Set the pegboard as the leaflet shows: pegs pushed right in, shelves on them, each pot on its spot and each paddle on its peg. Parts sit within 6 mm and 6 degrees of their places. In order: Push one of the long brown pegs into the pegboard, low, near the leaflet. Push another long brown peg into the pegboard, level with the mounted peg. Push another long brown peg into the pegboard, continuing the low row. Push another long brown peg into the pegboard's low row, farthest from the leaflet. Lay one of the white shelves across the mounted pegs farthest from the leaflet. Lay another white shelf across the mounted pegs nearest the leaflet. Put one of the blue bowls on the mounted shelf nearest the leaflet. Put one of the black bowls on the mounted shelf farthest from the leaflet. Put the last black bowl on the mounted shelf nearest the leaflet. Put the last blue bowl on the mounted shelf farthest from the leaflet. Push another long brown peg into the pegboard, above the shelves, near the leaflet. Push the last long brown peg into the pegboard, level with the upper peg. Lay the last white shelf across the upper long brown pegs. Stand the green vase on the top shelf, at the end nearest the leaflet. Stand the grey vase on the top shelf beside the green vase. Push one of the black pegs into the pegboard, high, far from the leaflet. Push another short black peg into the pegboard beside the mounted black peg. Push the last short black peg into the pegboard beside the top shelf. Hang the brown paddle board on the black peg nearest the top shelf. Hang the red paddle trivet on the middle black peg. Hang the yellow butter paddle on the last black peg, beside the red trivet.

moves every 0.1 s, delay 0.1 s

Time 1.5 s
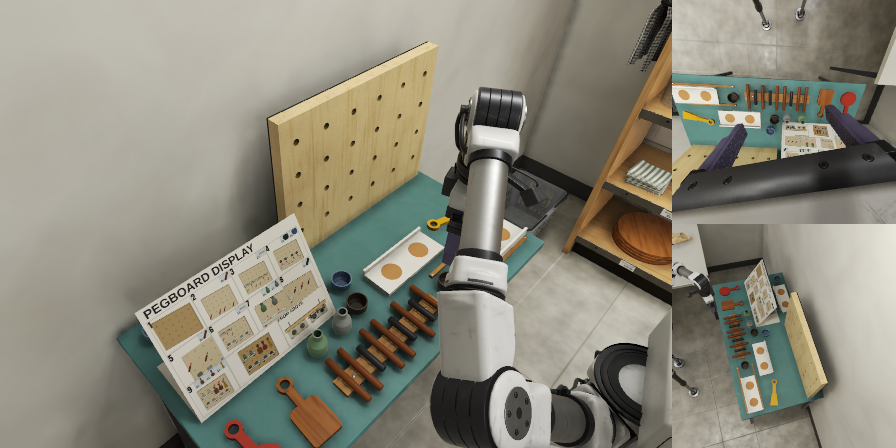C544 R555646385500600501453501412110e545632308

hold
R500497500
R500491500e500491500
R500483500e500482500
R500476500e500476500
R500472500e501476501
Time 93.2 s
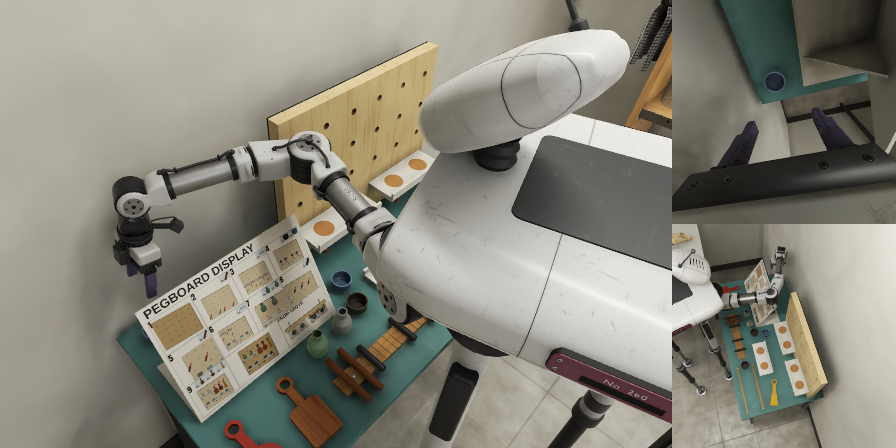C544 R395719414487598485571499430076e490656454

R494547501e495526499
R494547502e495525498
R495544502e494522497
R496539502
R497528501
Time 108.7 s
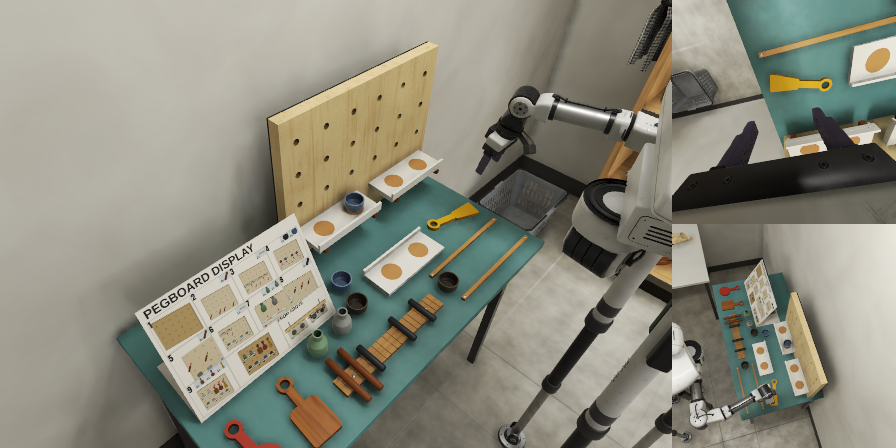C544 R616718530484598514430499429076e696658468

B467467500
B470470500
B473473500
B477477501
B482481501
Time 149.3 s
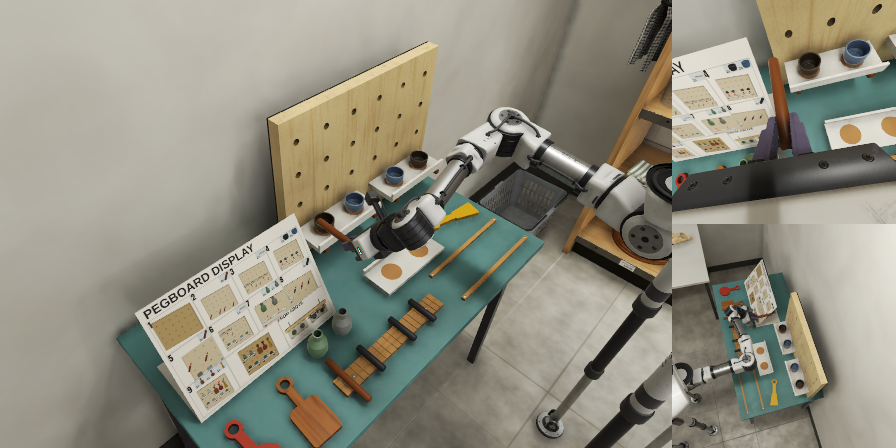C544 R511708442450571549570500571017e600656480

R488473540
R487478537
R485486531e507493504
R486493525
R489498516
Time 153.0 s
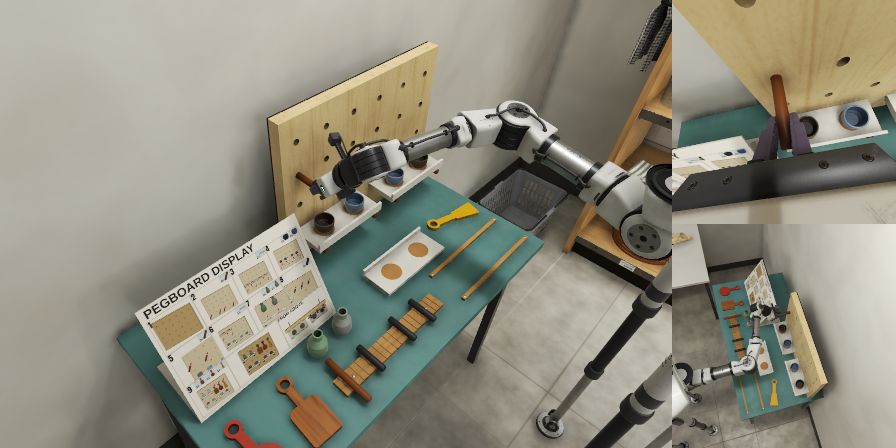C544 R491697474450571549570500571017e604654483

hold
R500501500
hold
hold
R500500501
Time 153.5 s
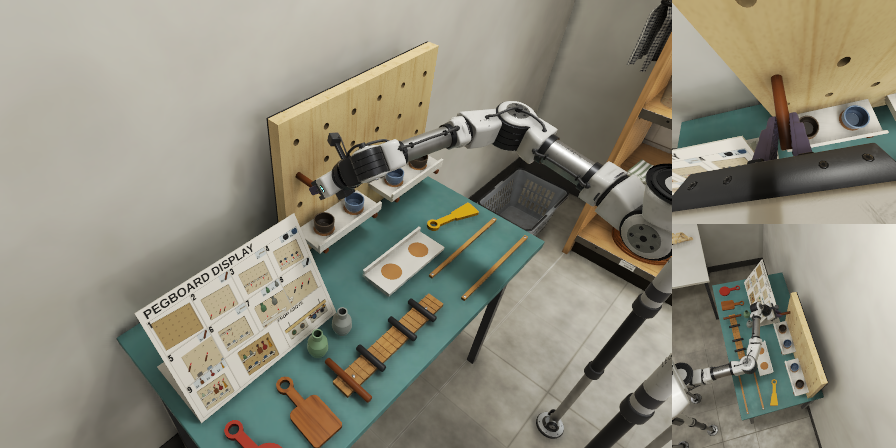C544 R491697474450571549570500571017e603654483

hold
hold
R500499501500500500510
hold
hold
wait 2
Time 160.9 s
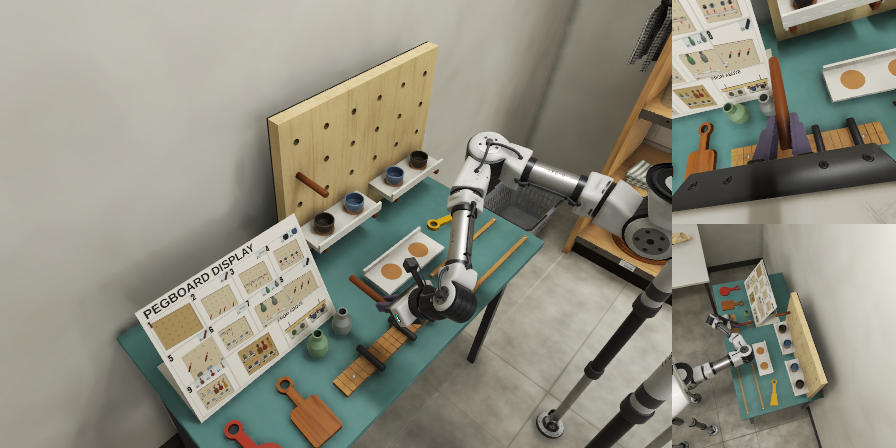C544 R532732417450571549570500571017e589665469

R506475550e537476537
R507478550
R506477549
R506477550
R507477550e546488528
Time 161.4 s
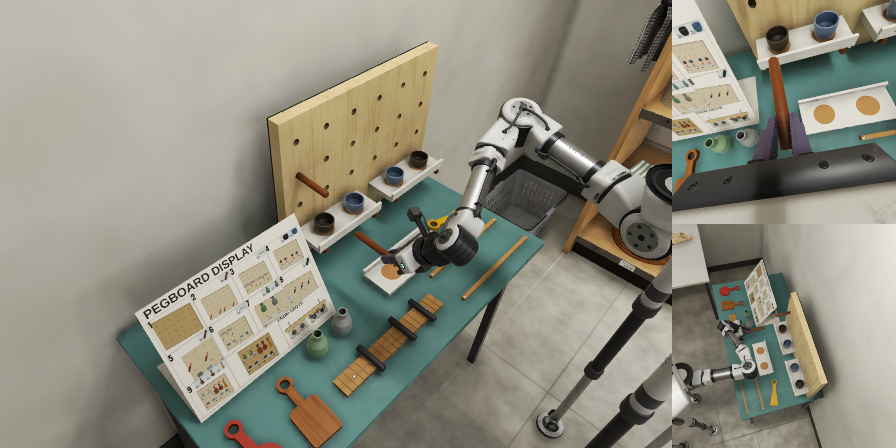C544 R535720443450571549570500571017e609654487

R507477550e547490525
R506477550e545490520
R506476550
R506477549
R507477549
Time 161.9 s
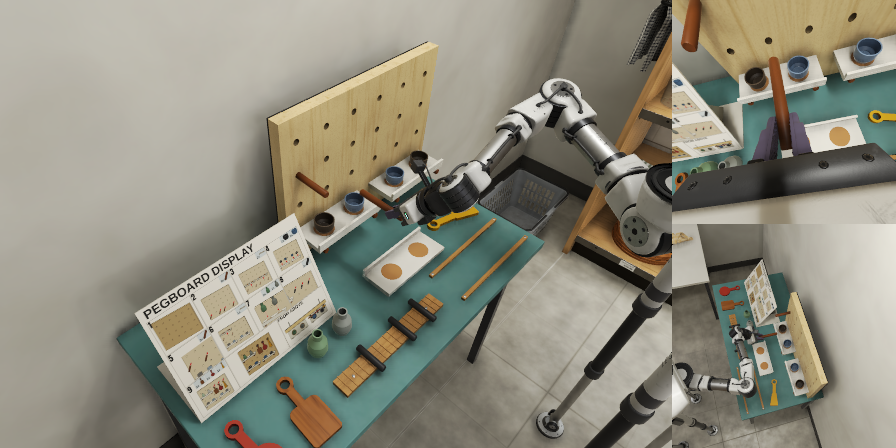C544 R539707469450571549570500571017e632648499

R506477550
R503479548
R500483543
R495489535e514496501
R491495528
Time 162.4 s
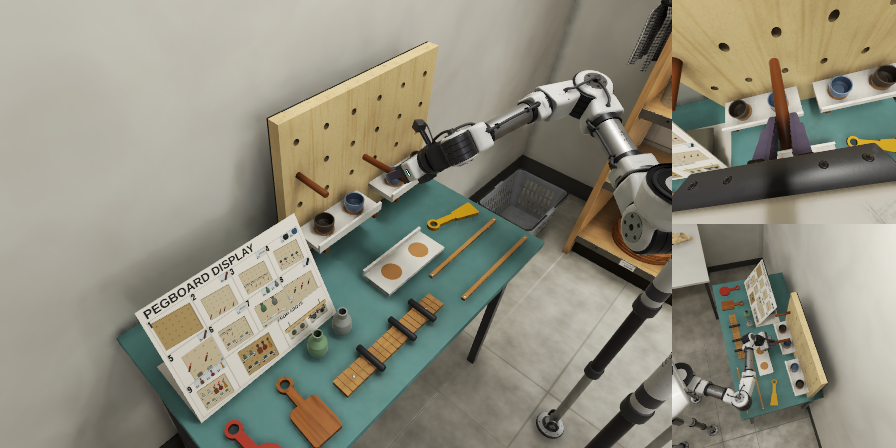C544 R540697493450571549570500571017e651645503

R490499518
R492501510
hold
hold
hold
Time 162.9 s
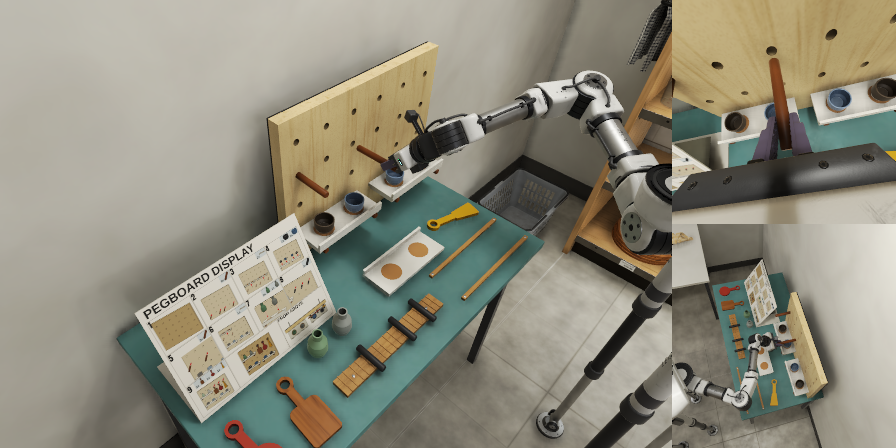C544 R536697500450571549570500571017e651645503

R500500500
hold
R498500501
R497499503
R496499504
R496499504
R496500504
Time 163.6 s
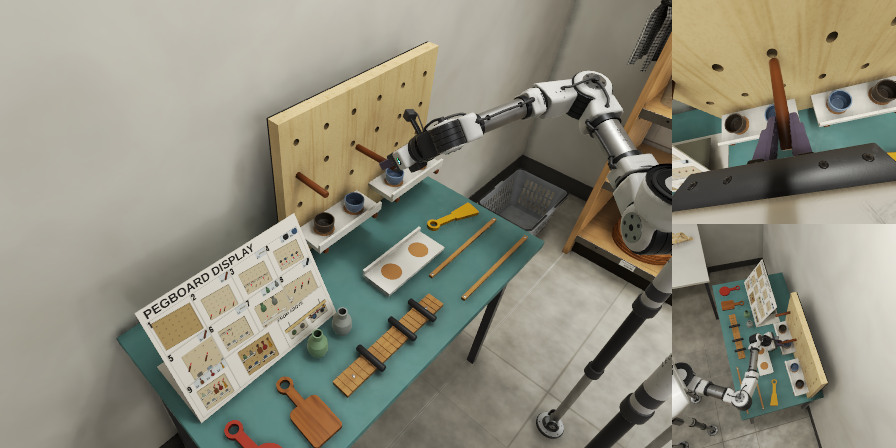C544 R535697501450571549570500571017e650645503

R496500504
R496499504
R496499504
R496500504
R496500504
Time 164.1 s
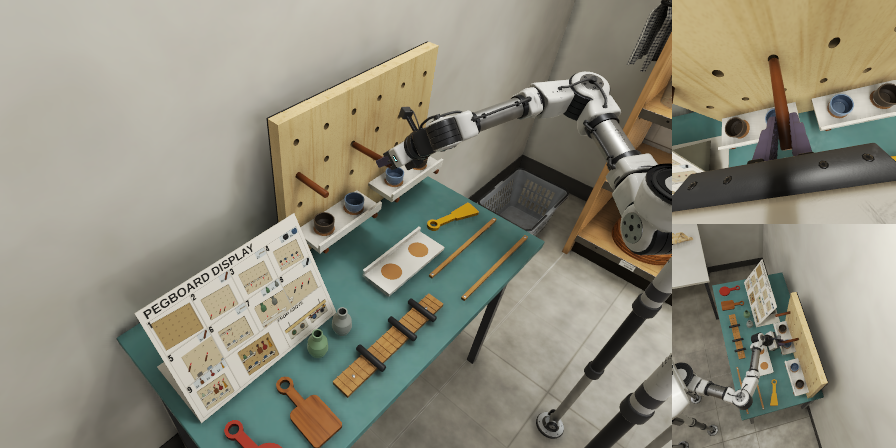C544 R533696503450571549570500571017e649646503

R496500504
R495500504
R495500504
R496500504
R496500504
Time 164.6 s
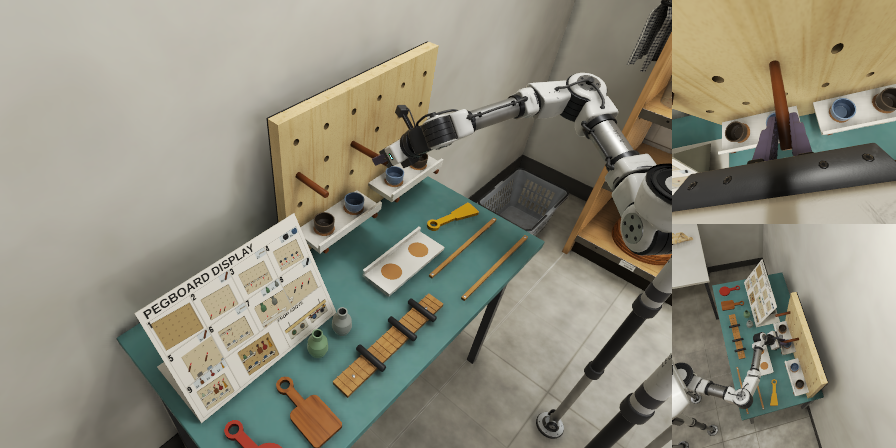C544 R531696505450571549570500571017e647646503

R496500505
R496500505
R496500504
R496500504
R496500504
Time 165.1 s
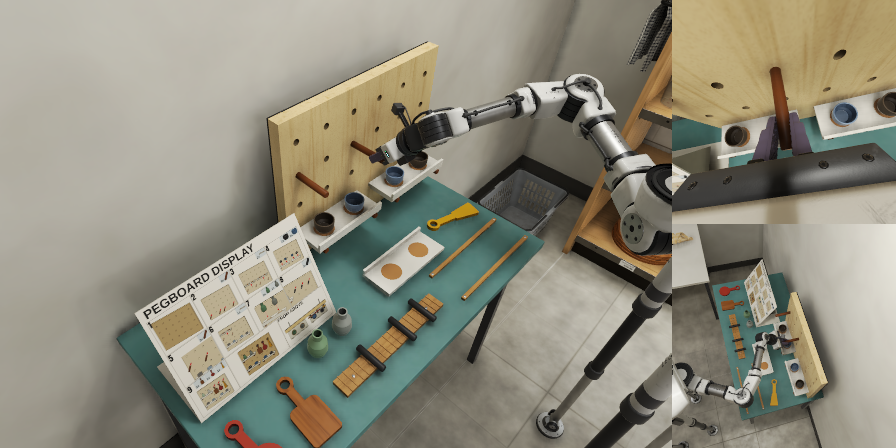C544 R529696507450571549570500571017e646647503

R496500504
R495500504
R495500504
R496500504
R496500504
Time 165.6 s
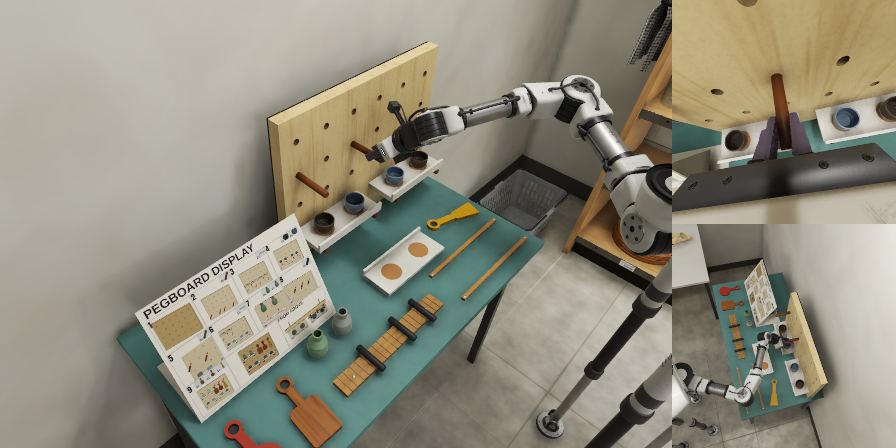C544 R526696510450571549570500571017e644648502

R497500504
R500501500
R500501500
hold
hold
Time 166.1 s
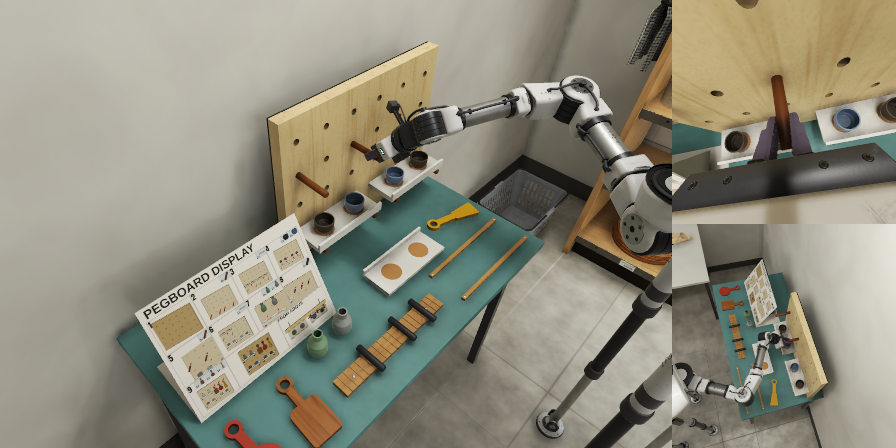C544 R526697510450571550570500571017e644648502

hold
hold
R500500501500500500515
hold
hold
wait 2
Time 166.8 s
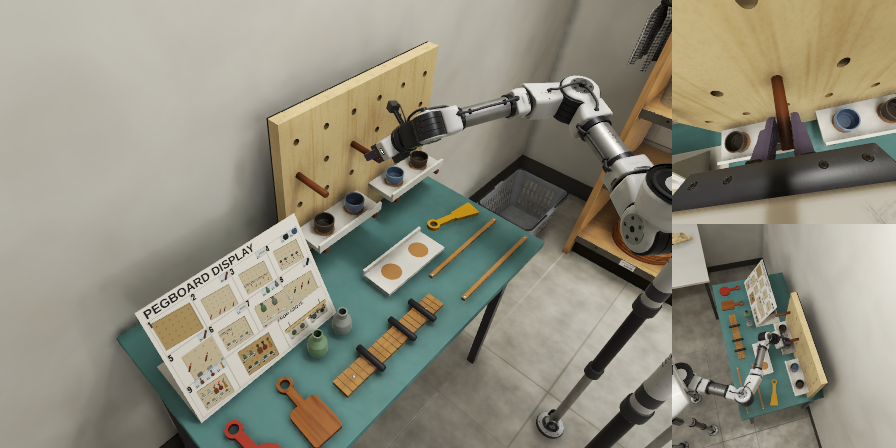C544 R526696510450571549570500571027e644648503

hold
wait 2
R501497498
R504493496
R507488492499501500500
R510485489497503501500
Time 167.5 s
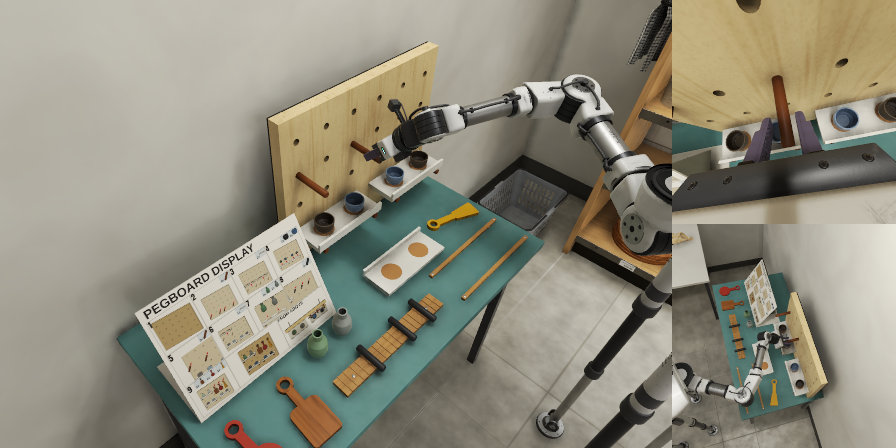C544 R527695509450571549570500571032e645647502

R512487486493508504500
R512493486489513507500
R511500486484519510500
R511506486481524511500e500513503
R510510485479527512500e500513503
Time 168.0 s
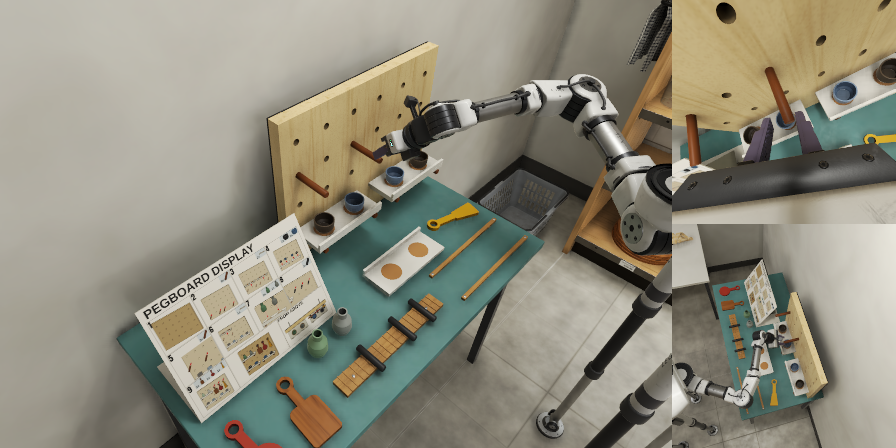C544 R533691502452575547583521552032e648647503

R510510485479528512500
R510510485480529512500
R510510486480529511488
R509512487480530511500
R507513489481530510500
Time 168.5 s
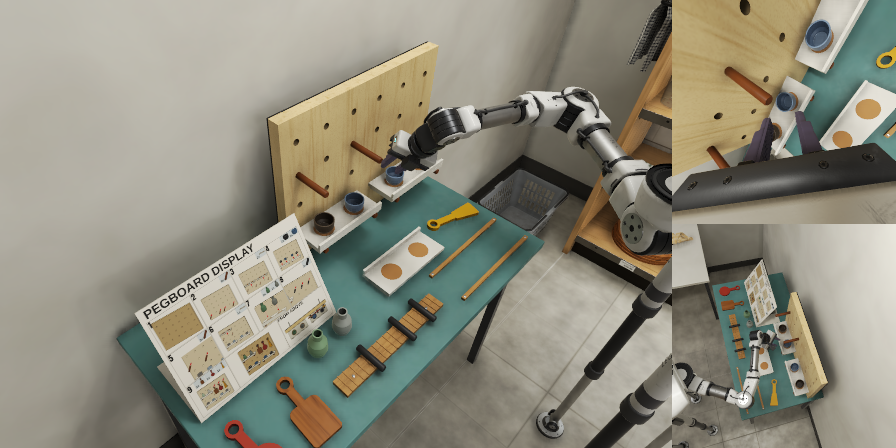C544 R538696494459582540587548493032e647656505

R505515492482531510500e496518501
R504517496482531510500
R503519497482532509500
R502520497483532508500
R502520497484532508500
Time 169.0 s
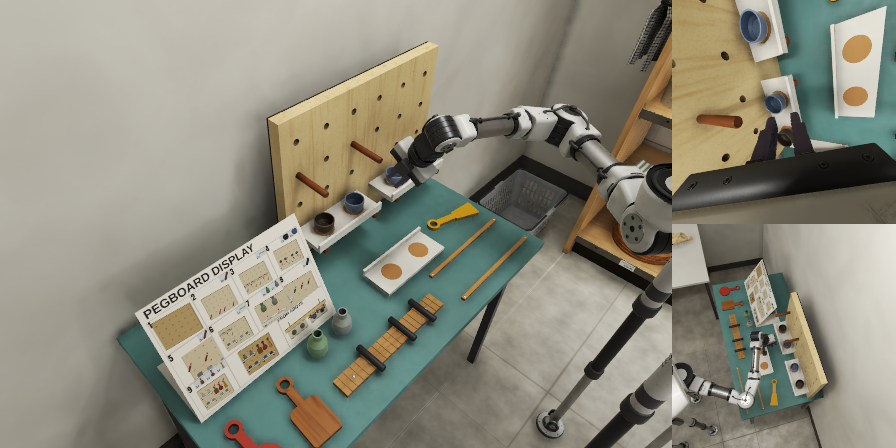C544 R541705491466588534557548434020e645667505

R502520498484533508500e496522498
R502519498484533507500e495522497
R502519498485533507500e494522496
R502519498486534506500e495521496
R502519498486534506500
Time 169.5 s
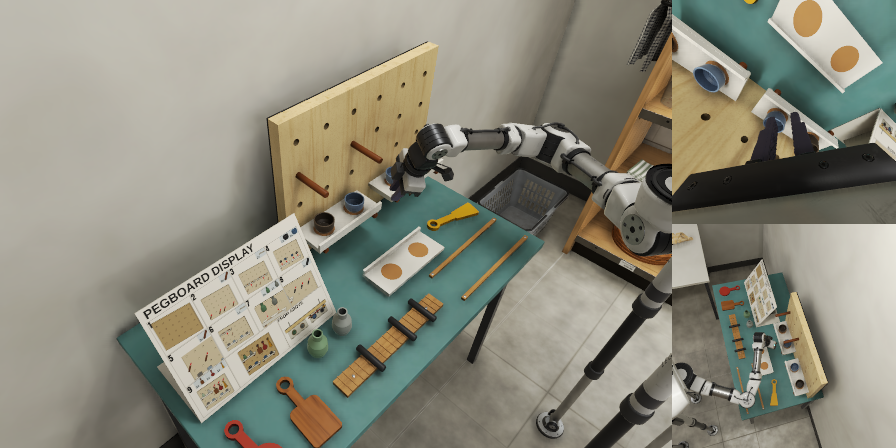C544 R542715490473592527502529404020e642680504

R502519497487534505500
R502520497487535504500
R502520498488535504500e495522493
R502520497488535504500e497521493
R503519498489535503500e497519493
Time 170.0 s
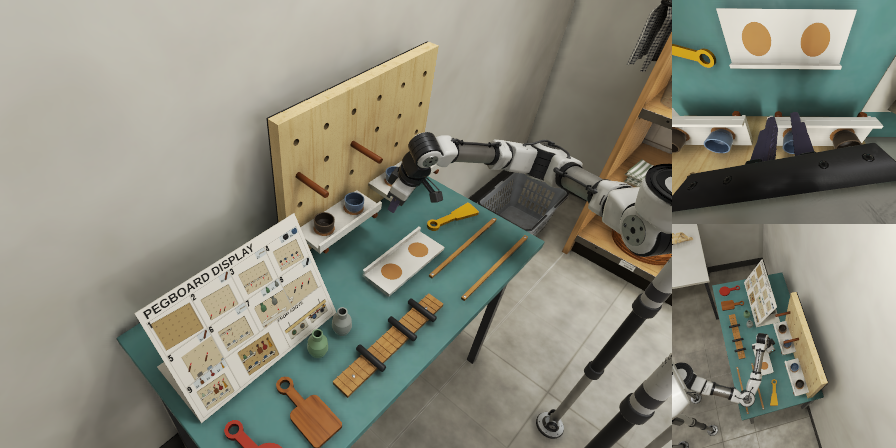C544 R543725488480596520443505418020e639692500

R502519497490536502500e498508497
R502519498490536502500e498507497
R502519498490536502500e498510496
R502519497491536501500e498506497
R502519497492536500500e497505497
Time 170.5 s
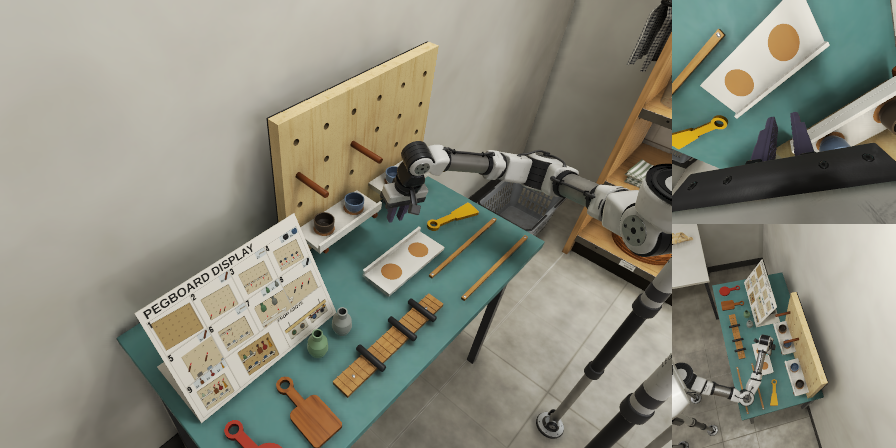C544 R544735487488598512405492470020e638698498

R502518497492536500500e497511495
R502519497493536499500e497515493
R502519498493537498500e497506496
R502519498494536498500e498504497
R502517498495534498500e498509495
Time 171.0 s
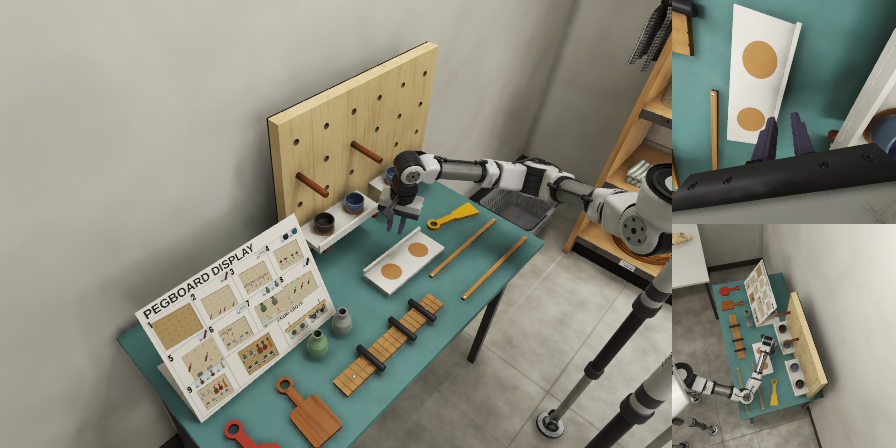C544 R545745486496600505407495536020e636702496

R502516497496530498500e497514493
R501511498497522498500e498510495
R501507499498514499500
R500502500499507500500
R500501500
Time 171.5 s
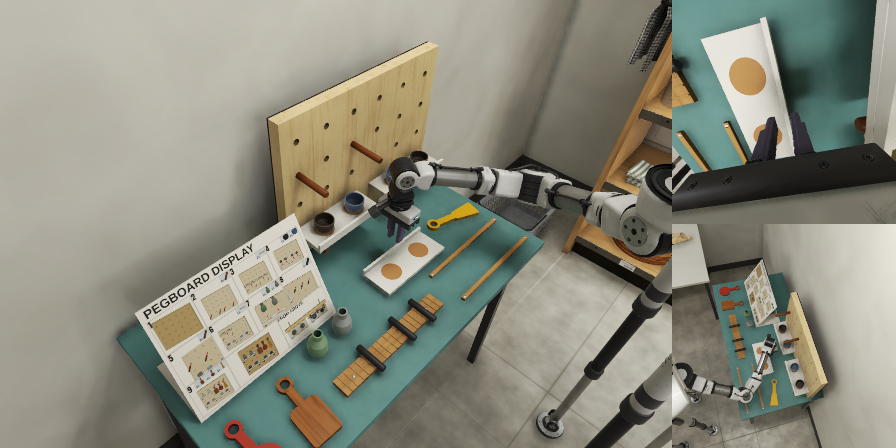C544 R546751485500600500429500570020e635707493

hold
hold
R500503500
R500506500
R500512501
R500517501500499499500
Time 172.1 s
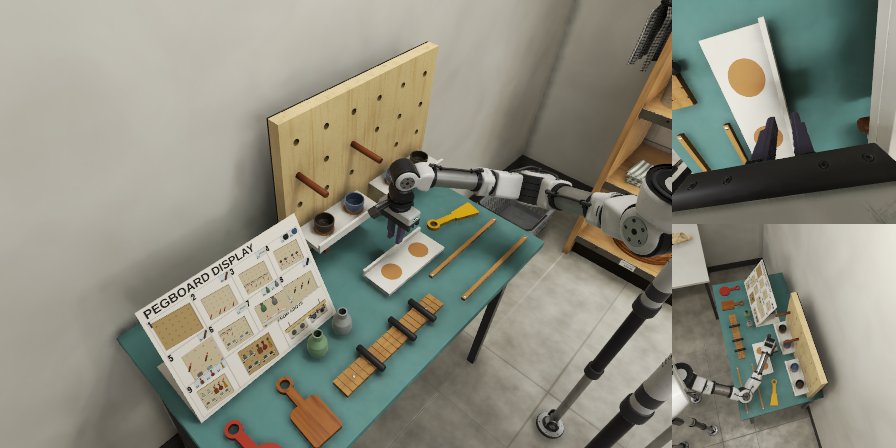C544 R546752485500600500429500571020e636708493

R500521501
R500521500
R500518500
R500514500e502503499
R500509500
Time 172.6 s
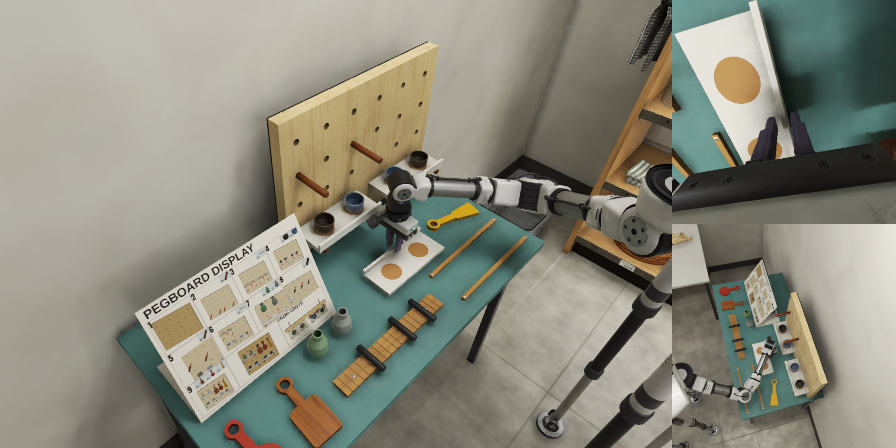C544 R546762485501600500429501570020e636712491

R500505500
R500502500
hold
R500500500500500500480
hold
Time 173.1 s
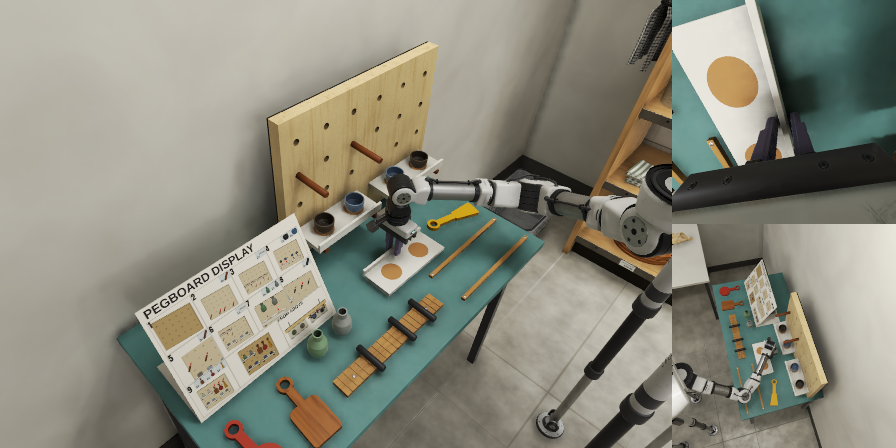C544 R546765485501600500429501570020e636712491

hold
hold
hold
hold
R500496500
R500491499
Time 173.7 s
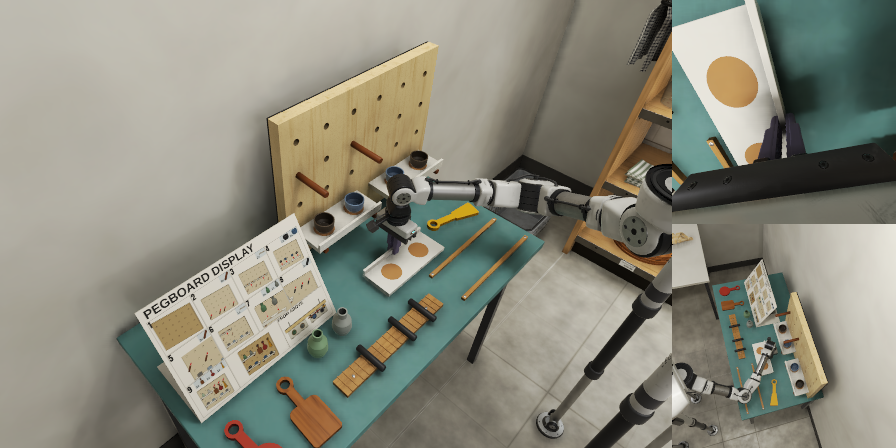C544 R546765485501600500429501570008e636712491

R501481497500496501500
R503472493500490500500
R506465487500482500500e502484509
R508462480500474500500e503474514
R510460476500467500500e504458520
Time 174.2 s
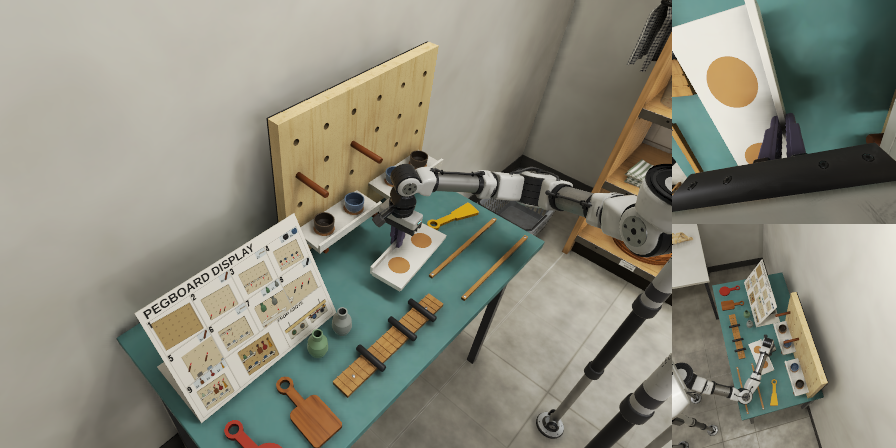C544 R548752481500600500417500556008e637709493

R512460474500464499500e503454519
R510458476499463499500e498459513
R506457478499462499500e495457510
R501454482500462499500e491456507
R498452486500462500500e489453504
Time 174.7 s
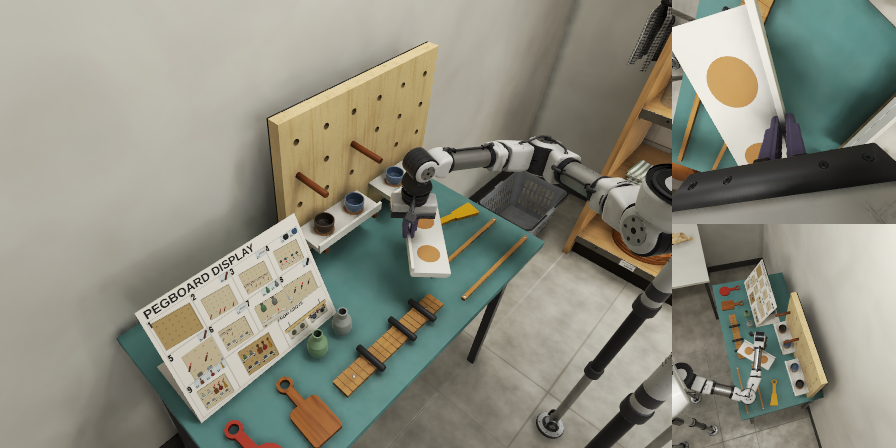C544 R552730469500600500400500493008e637688501

R496451488500462500500e491454502
R495451489500462499500
R495451489500462499500e490452496
R495452489500463499500e492454495
R495451490500463500500e492454492
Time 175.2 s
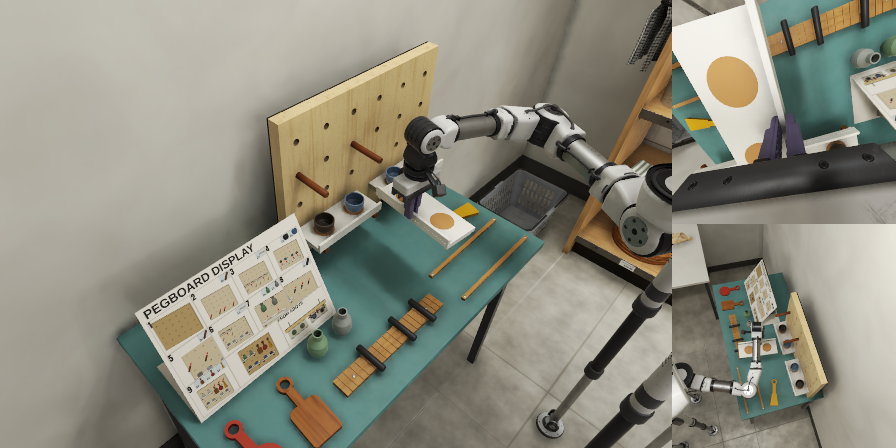C544 R550705463500600500427500432008e632665501

R494453489500462500500e493456490
R490457494500462500500e492460488
R485464500500462500500e487476488
R476476510500463500500e480493489
R469486519501463500500e476501489
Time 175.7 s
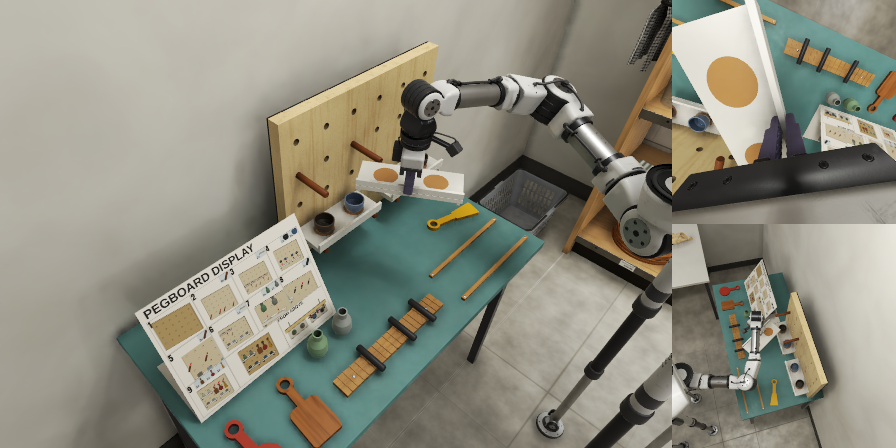C544 R544684461500600499487499401008e627645496

R463495525501463500500e473504487
R461499528501463500500e471504484
R460501529501464500500e471505482
R461502528501466501500e469504480
R465504526501472501500e473503480
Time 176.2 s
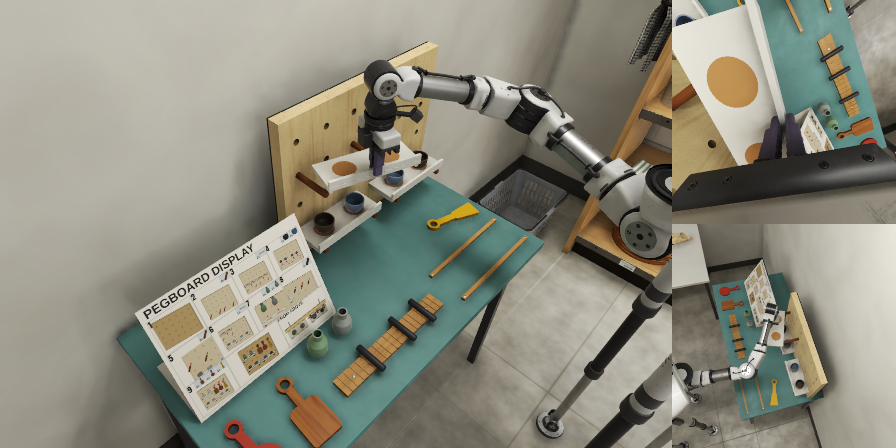C544 R525681474501600499551499414008e613646489

R472507522501479500500e475502480
R482507515501488500500
R490506510
R496503505
hold
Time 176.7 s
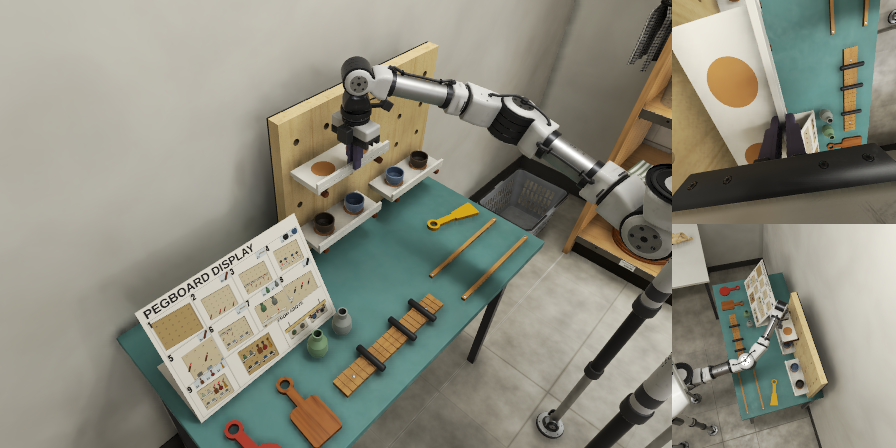C544 R514684482501600499571499430008e602648480

hold
R500500500
hold
R500500502501500501500
R500501504
R500503507501499502500
R500504509501499502500
